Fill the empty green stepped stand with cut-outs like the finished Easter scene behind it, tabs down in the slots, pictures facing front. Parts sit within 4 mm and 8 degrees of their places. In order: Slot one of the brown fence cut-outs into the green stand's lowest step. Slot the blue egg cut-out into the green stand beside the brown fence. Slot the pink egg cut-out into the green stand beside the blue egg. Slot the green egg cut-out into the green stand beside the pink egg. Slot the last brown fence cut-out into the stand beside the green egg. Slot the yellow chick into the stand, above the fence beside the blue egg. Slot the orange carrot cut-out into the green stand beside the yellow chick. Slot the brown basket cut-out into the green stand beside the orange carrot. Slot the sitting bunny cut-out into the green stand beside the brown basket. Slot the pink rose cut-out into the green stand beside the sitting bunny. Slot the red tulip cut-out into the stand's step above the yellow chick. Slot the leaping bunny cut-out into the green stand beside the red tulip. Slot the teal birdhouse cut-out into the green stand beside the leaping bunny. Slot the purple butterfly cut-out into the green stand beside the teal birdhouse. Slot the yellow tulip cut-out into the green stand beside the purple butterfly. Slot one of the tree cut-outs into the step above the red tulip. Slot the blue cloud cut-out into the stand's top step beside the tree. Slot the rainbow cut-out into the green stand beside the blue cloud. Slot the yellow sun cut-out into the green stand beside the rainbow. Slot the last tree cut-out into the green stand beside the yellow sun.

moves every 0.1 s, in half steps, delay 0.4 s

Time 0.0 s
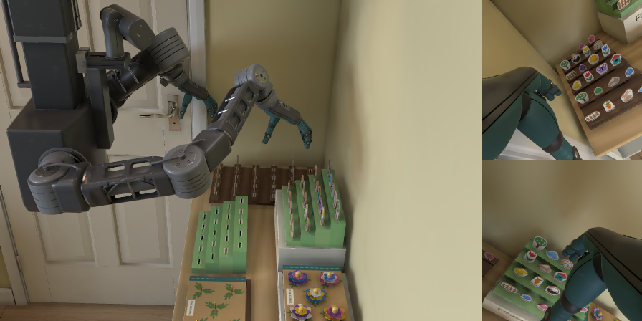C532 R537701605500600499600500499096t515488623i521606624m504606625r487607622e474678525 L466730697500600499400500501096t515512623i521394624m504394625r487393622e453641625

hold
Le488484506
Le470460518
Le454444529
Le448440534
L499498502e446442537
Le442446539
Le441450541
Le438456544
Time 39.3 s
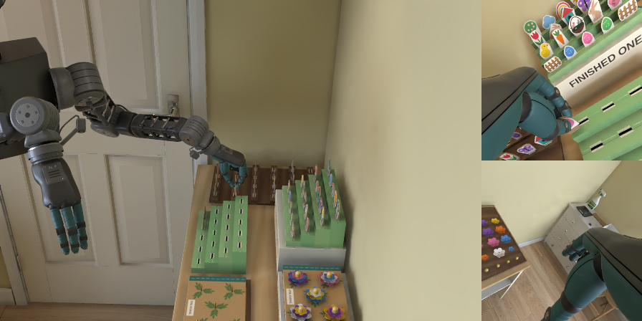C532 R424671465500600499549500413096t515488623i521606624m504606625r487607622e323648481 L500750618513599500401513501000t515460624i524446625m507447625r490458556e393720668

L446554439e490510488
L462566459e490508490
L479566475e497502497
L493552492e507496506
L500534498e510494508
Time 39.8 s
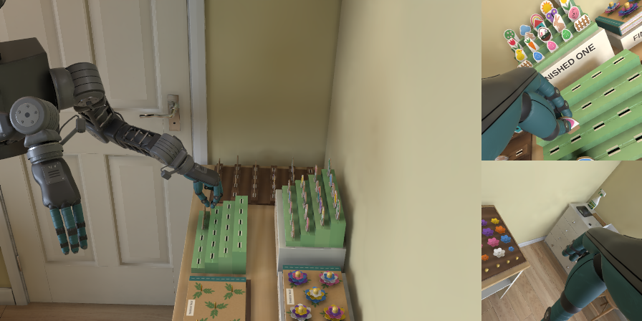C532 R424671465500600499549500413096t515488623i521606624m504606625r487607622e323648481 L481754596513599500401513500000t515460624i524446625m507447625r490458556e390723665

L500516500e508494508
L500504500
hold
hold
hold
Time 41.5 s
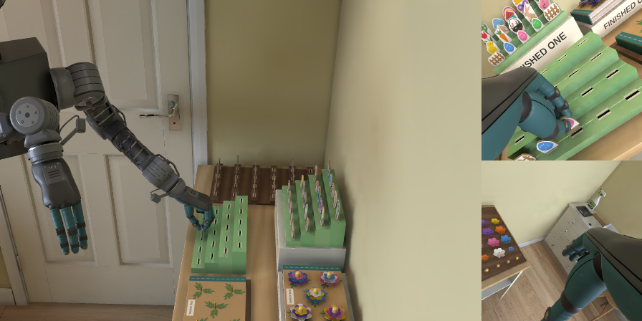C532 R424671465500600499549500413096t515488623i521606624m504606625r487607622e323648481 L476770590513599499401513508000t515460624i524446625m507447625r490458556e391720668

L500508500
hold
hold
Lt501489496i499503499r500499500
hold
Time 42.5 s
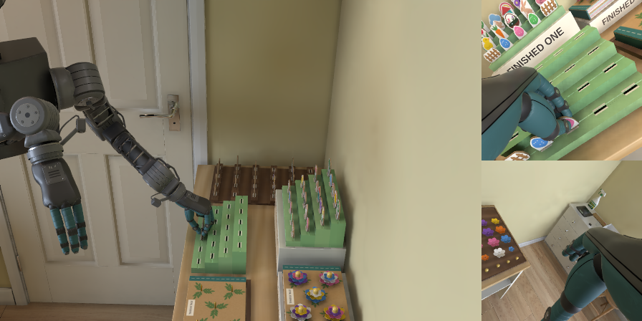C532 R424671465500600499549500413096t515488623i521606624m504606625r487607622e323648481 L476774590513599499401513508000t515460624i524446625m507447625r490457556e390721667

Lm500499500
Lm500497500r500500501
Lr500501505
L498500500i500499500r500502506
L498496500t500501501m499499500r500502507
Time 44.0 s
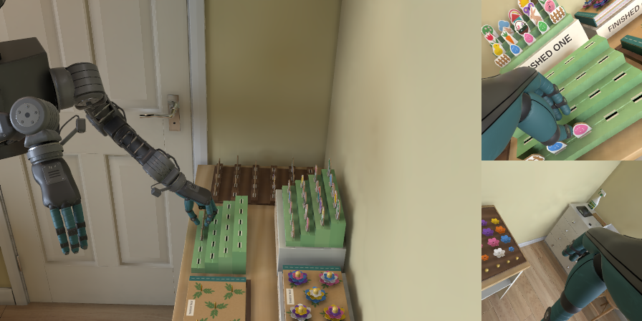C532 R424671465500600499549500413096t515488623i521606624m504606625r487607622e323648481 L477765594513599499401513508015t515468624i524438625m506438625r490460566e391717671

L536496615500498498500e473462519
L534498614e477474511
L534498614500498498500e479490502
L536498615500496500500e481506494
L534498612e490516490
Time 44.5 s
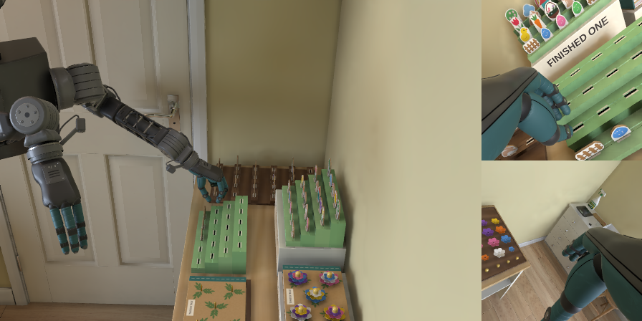C532 R424671465500600499549500413096t515488623i521606624m504606625r487607622e323647481 L485762621512599499401512508015t515468624i524438625m506438625r490460566e383705679

L534498612e499520487
L534500612e505526485
L530502603e514528485
L527502588500500498500e517524487
L521504564e518514494
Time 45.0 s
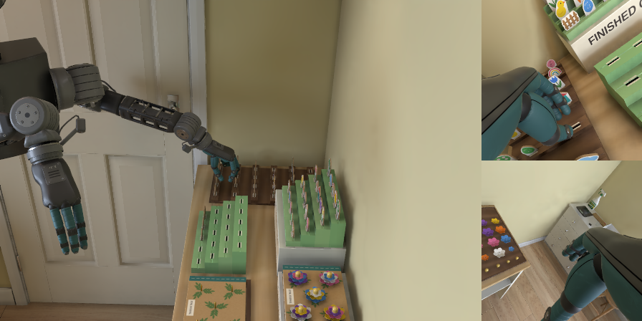C532 R424671465500600499549500413096t515488623i521606624m504606625r487607622e323648481 L494762650513599499401513506015t515468624i524438625m506438625r490460566e378703680

L513506542e513510495
L506506520e507510495
L502504509
hold
hold
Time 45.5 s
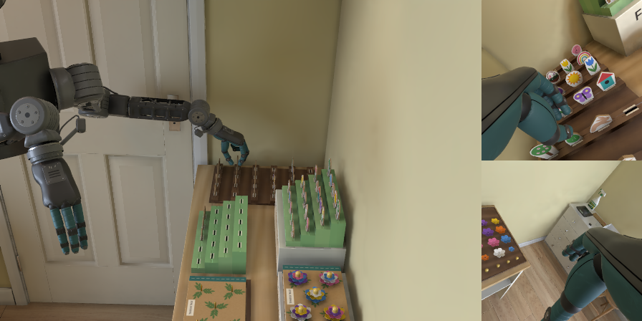C532 R424671465500600499549500413096t515488623i521606624m504606625r487607622e323648481 L502762675513599499401513506015t515468624i524438625m506438625r490460566e382708677

L500502498
L498514498
L498528500
L498540500500498502500
L498544500t500495500i500504500m500505500
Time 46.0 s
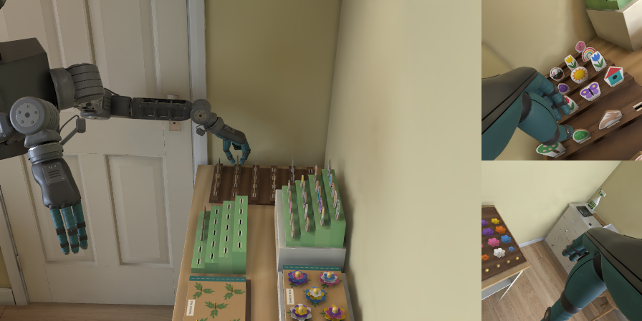C532 R424671465500600499549500413096t515488623i521606624m504606625r487607622e323648481 L503763678513599499401513506015t515468624i524438625m506438625r490460566e383710676

L500536500
L500524500t500495500i500504500m500505500
L500512500t500495500i500505500m500505500
Lt500496500m500505500
Lt500496500i500505500m500505500
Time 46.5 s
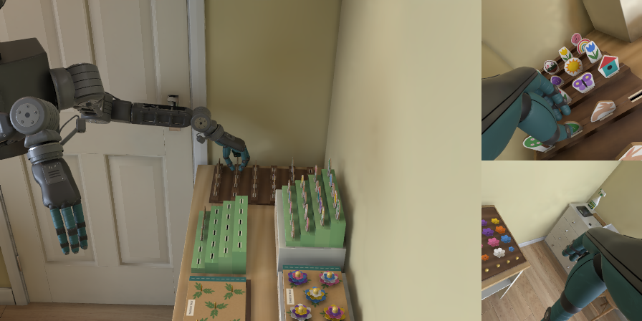C532 R424671465500600499549500413096t515488623i521606624m504606625r487607622e323648481 L503771677513599499401513505011t515466624i524440625m506440625r490460566e384712675

Lt499500500i500505500m500501500
Lt500496498i499501499m500502498
Lt501491496i499502498m500503497r500500498
L500498500t502486495i499503498m499505497r500500497
L500490500t501488496
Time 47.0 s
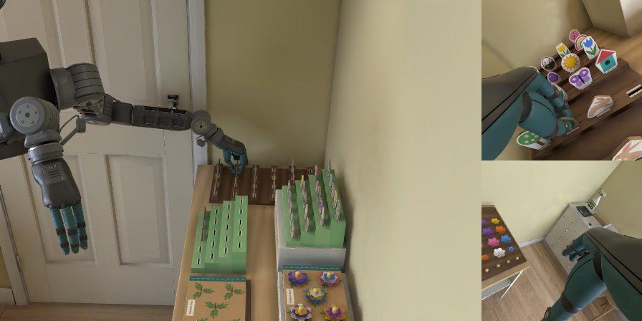C532 R424671465500600499549500413096t515488623i521606624m504606625r487607622e323648481 L503774677513599499401513505001t515462625i524446626m506446626r490460566e384713674

L500476500i499505498r500500497
L498456498t501490497m500506498r500500497
L498436489
L493428468r500500497
L486432446
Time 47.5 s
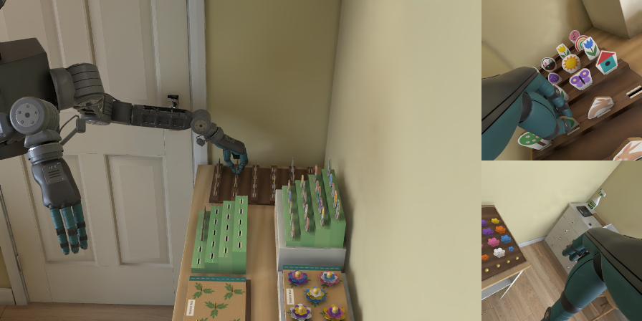C532 R424671465500600499549500413096t515488623i521606624m504606625r487607622e323648481 L502772677513599499401513505000t515460624i524446625m506446625r490460563e384713674

L477448419r500499497
L473466402
L471484391500498500500
L471496389r500499498
L472502387
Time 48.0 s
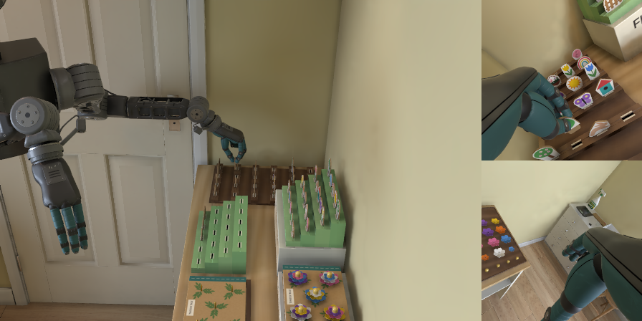C532 R424671465500600499549500413096t515488623i521606624m504606625r487607622e323648481 L500756669513599500401513505000t515460624i524446625m506447625r490460559e380710676

L472502387
L472502387
L470502389
L470502389500498500500e504530462
L471502389e520512492
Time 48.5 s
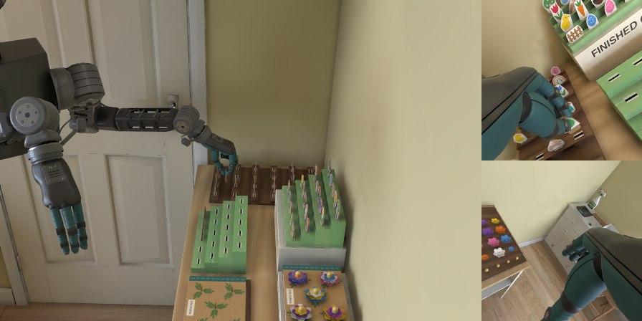C532 R424671465500600499549500413096t515488623i521606624m504606625r487607622e323648481 L493753642513599500401513504000t515460624i524446625m506447625r490458556e375717668

L473502390e541496517
L473502392e562492526
L471506389500498500500e577496521
L470512389e578510501
L472524395e556528469
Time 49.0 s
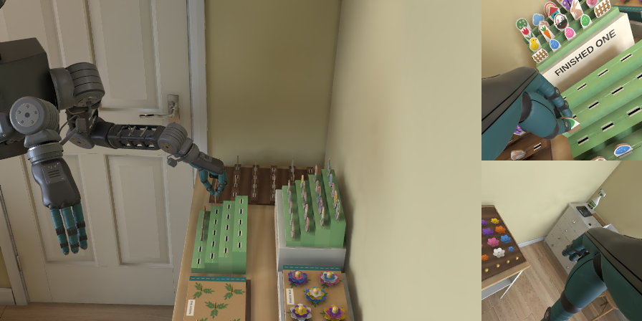C532 R424671465500600499549500413096t515488623i521606624m504606625r487607622e323648481 L485754613514599500401514502000t515460624i524446625m506447625r490458556e376725659

L474538404e532538450
L481552428
L487558456
L494550482
L497532493
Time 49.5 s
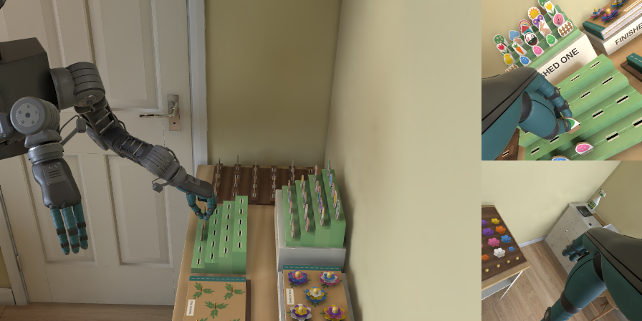C532 R424671465500600499549500413096t515488623i521606624m504606625r487607622e323648481 L478757585514599500401514501000t515460624i524446625m506447625r490458556e392727660

L502514500
L502506502
hold
L500500500
hold
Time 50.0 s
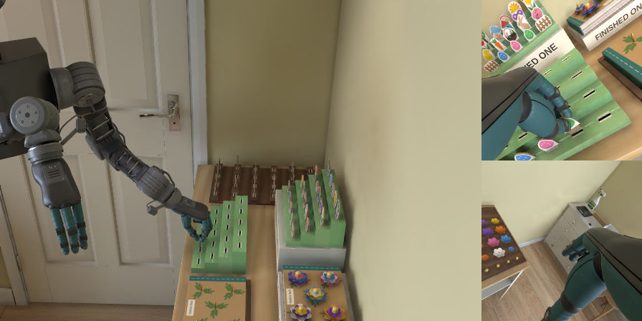C532 R424671465500600499549500413096t515488623i521606624m504606625r487607622e323648481 L475768577514599500401514501000t515460624i524446625m506447625r490458556e392732653

L500500502500506500500
L499502504500510500500
hold
L502504500
L500506498
L500508500
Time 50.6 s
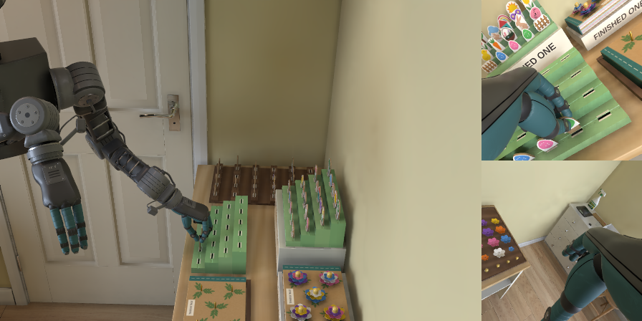C532 R424671465500600499549500413096t515488623i521606624m504606625r487607622e323648481 L475769577513599500401513504000t515460624i524446625m506447625r490458556e392731654

L500508500
L500510500
L500512500
L500514500
L500512500
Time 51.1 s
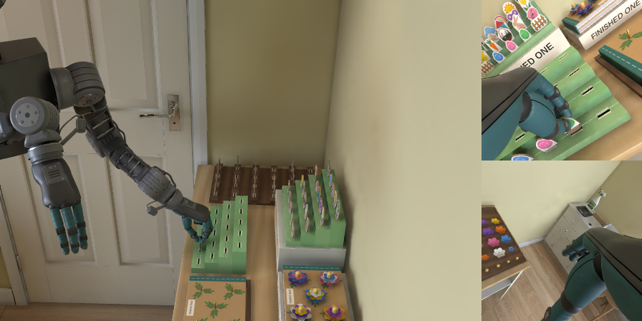C532 R424671465500600499549500413096t515488623i521606624m504606625r487607622e323648481 L476770577514599499401514506000t515460624i524446625m506447625r490458556e392730655

hold
hold
hold
Lt501494498i499502499m500504498r500499500
Lt500499500i500501500m500501500r500499500
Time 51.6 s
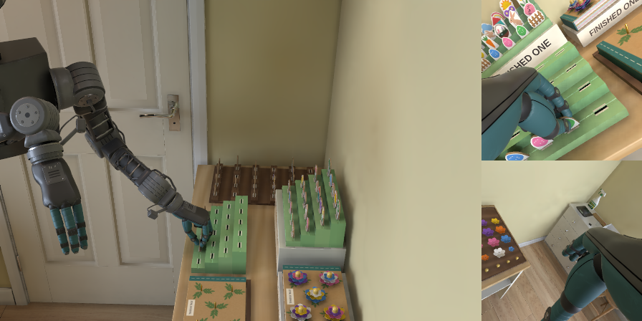C532 R424671465500600499549500413096t515488623i521606624m504606625r487607622e323648481 L476773577513599499401514506000t515460624i524446625m506447625r490458556e392731655

Lt500502500i500498500m500498500r500501500
Lt500503500i500497500m500497500r500501500
hold
Li500499500
Lm500498500r500501504
L498500500r500501505
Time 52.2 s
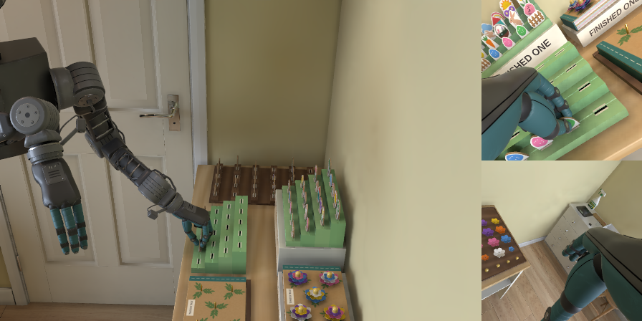C532 R424671465500600499549500413096t515488623i521606624m504606625r487607622e323648481 L476773577514599499401514506002t515462624i524445625m507445626r490458556e392731655

L498496502t500501500r500502506
L498492502r500501506
L498484502t500505500i500495500m500496500r500500505e507496506
L500470500
L502460511
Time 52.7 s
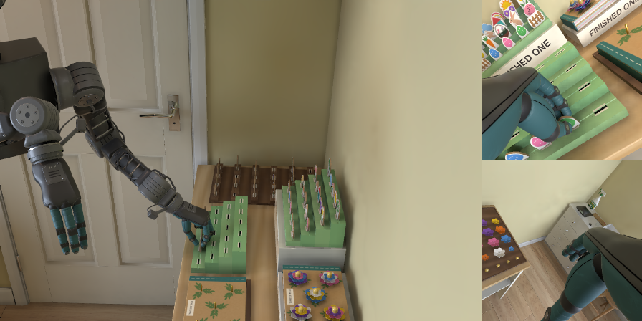C532 R424671465500600499549500413096t515488623i521606624m504606625r487607622e323648481 L475773577514599499401514506006t515463624i524443625m507442625r490459560e392731655

L503462533r500500501
L504472564504500501500
L508480592506500501500
L511486609506500499500e468438569
L511492617508500500500e464430568
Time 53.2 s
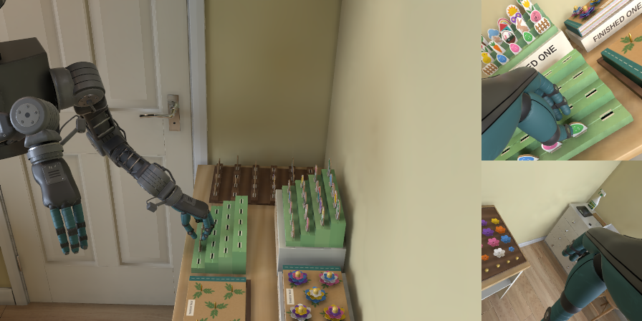C532 R424671465500600499549500413096t515488623i521606624m504606625r487607622e323648481 L475766579514599499401514506015t515468624i524438625m507438625r490460566e393730656

L510496619508500500500e464428560
L513498618511500498500e464430549
L513500618513498499500e466432544
L511498617513498499500e469434536
L511498617513500499500e467442528
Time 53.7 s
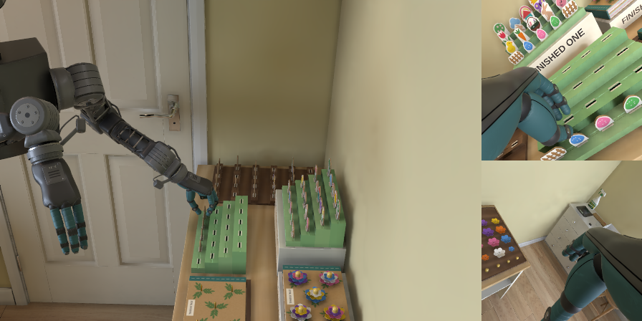C532 R424671465500600500549500413096t515488623i521606624m504606625r487607622e323648481 L477762604513599505401513507015t515468624i524438625m507438625r490460566e386717671

L511500617513500499500e457466509
L511500617512500501500e451490491
L509500615512498501500e454500486
L509498617511498498500e464498488
L511498617511500498500e473498492
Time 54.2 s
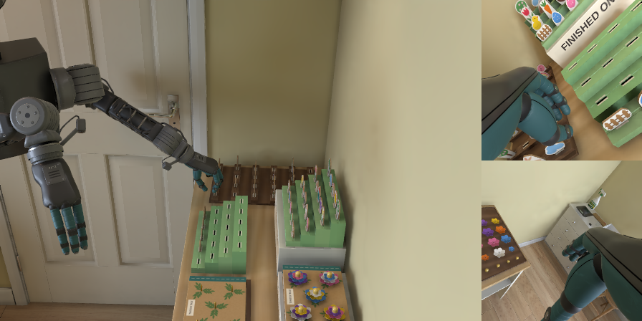C532 R424671465500600499549500413096t515488623i521606624m504606625r487607622e323648481 L481762635514598515401513508015t515468624i524438625m507438625r490460566e377700681

L511500617510500500500e483498494
L511500615508500500500e493500496
L510500611506500499500e498498500
L509502598504500499500e503498503
L507504577e507498504
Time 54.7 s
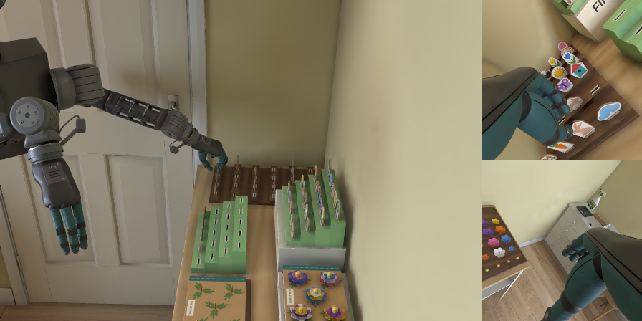C532 R424671465500600499549500413096t515488623i521606624m504606625r487607622e323648481 L484762665514596525401512509015t515468624i524438625m507438625r490460566e367697679

L505506550e506502501
L502506529
hold
hold
hold
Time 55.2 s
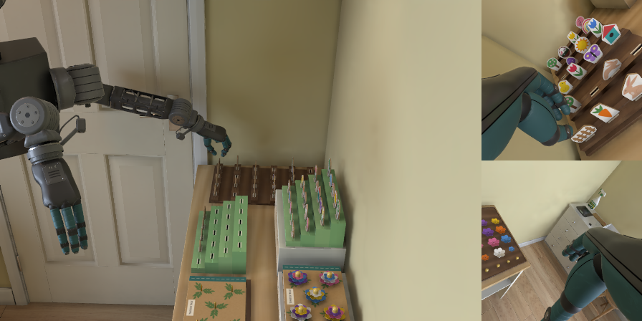C532 R424671465500600499549500413096t515488623i521606624m504606625r487607622e323648481 L486763690514595528401512509015t515468624i524438625m507438625r490460566e367697680

hold
L500516498e499524487
L501532496e498546473
L499544496e500558465
L498544498t500495500i500504500m500505500e502552466
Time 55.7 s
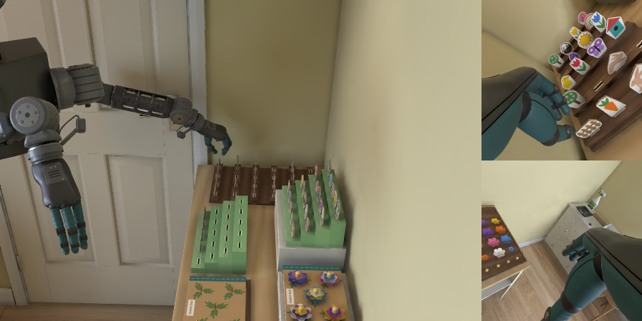C532 R424671465500600499549500413096t515488623i521606624m504606625r487607622e323648481 L486763692514595528401512509015t515468624i524438625m507438625r490460566e368696680

L500536498502500500500
L500524500m500506500
L500512500t500496500i500504500m500506499
Lt500496500i500504500m500506499
Li500504500m500505500
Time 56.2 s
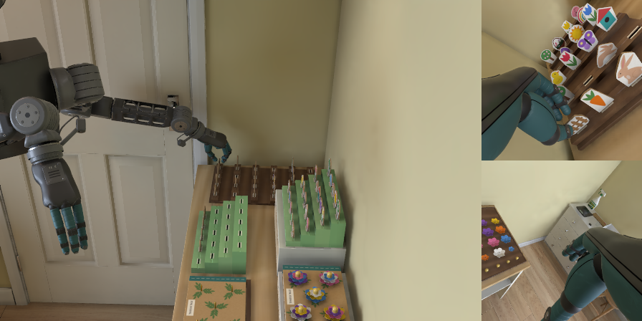C532 R424671465500600499549500413096t515488623i521606624m504606625r487607622e323648481 L486772692514595528401512509011t515466624i524440625m507440626r490460566e368706674

Lt500501500i500504500m499500500
Li500504501
Lt500496499i499500500m499503499
L500500500t500491497i499501498m500505498r500500498
L500490500t501487496i498504497m500507497r500500497
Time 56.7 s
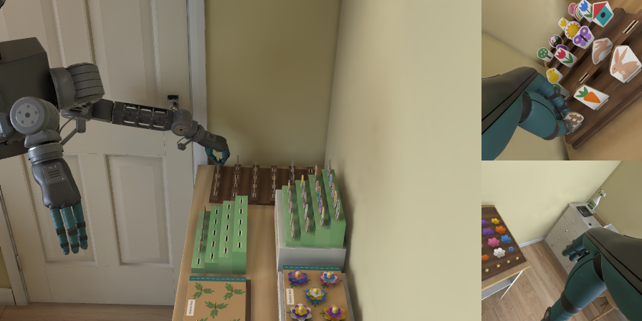C532 R424671465500600499549500413096t515488623i521606624m504606625r487607622e323648481 L486774692514595529401512509001t515462625i524445625m507447626r490460566e368709673

L500478500t501487496
L500454500m499507497r500500497e491502496
L501434496r500500497e487502495
L499416485i499505498e487484505
L497406477r500500497e485462519
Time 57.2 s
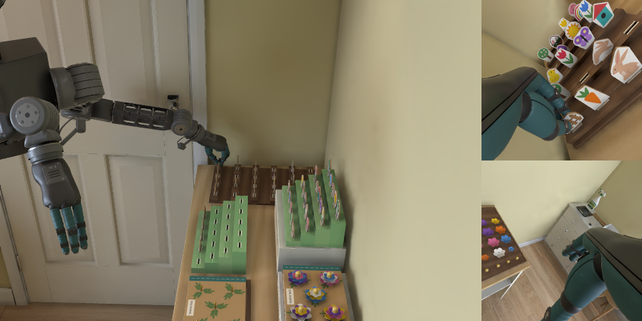C532 R424671465500600499549500413096t515488623i521606624m504606625r487607622e323648481 L486773692514595529401512509000t515461624i523447625m506448625r490460564e368708673

L497422458e488464518
L495450439t501489496r500499497e492466519
L494480415e495480511
L492498400500498500500e500498502
L492508390t500489496r500499498e504518491
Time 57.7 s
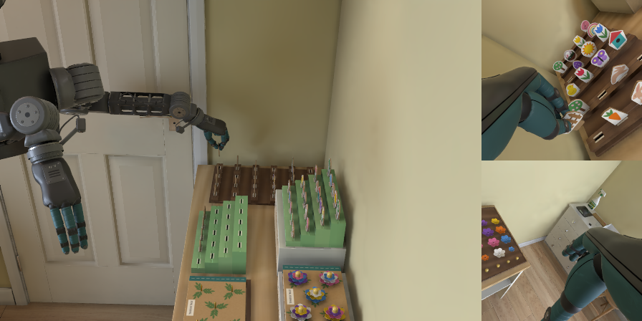C532 R424671465500600499549500413096t515488623i521606624m504606625r487607622e323647481 L486753689514594529401512509000t515460624i523446625m506448626r490460560e365705674

L491510385e507538479
L493510386498500500500e512548472
L491510385e518546475
L491510385e525546473
L490510387e534542477
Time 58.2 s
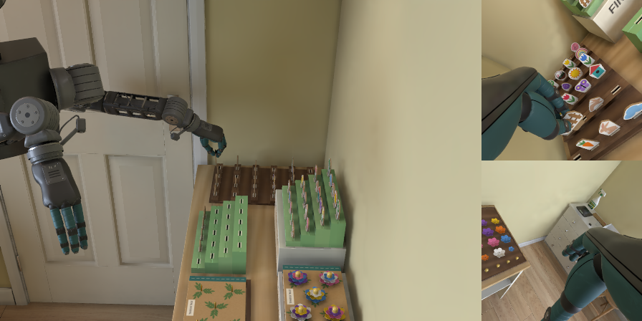C532 R424671465500600499549500413096t515488623i521606624m504606625r487607622e323648481 L484750665514594529401512508000t515460624i523446625m506448626r490458557e364702675

L493510386500498500500i500504498m500507496r500499500e539546474
L492510388
L491508383e554548469
L491508383e579528493
L492508388e603514507
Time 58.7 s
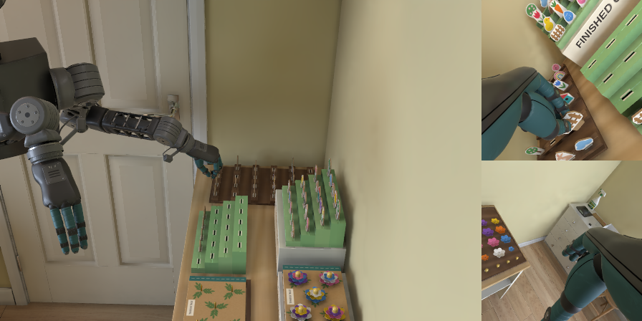C532 R424671465500600499549500413096t515488623i521606624m504606625r487607622e323648481 L481752635515595529401513508000t515461624i523446625m506448626r490458556e369714669

L492508390e597526481
L490510387e575544447
L489510383e560552423
L491510385e554550416
L490510387i499503499m499508496e549544410
